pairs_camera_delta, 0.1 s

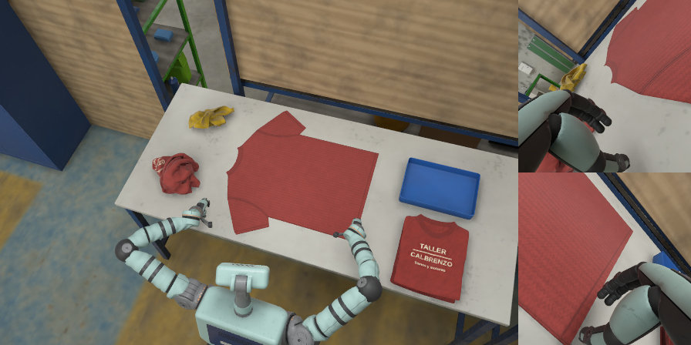R 426 261 2101, 10 51 86, 34 -82 45, 39, tips 13 13 104, 18 65 106, 4 65 105. L -246 176 2173, 7 39 92, -18 91 -37, 39, tips 13 -14 104, 18 -65 105, 4 -65 105. Base. Camera 2877, -9 -50 -86

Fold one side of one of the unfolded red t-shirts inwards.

R: position x=+0 y=+0 z=+0 grip=-1 thumb thumb_x=+0 thumb_y=+0 thumb_z=-1 index index_x=+0 index_y=+0 index_z=+0 middle middle_x=+0 middle_y=+0 middle_z=-1 | L: position x=-1 y=+7 z=+10 rotation rx=-1.6 ry=+1.1 rz=-2.2 grip=+1 thumb thumb_x=+1 thumb_y=+1 thumb_z=+0 index index_x=+0 index_y=+0 index_z=+0 middle middle_x=+0 middle_y=+0 middle_z=+0 | base forward=+0 left=+0 turn_left=+0.0
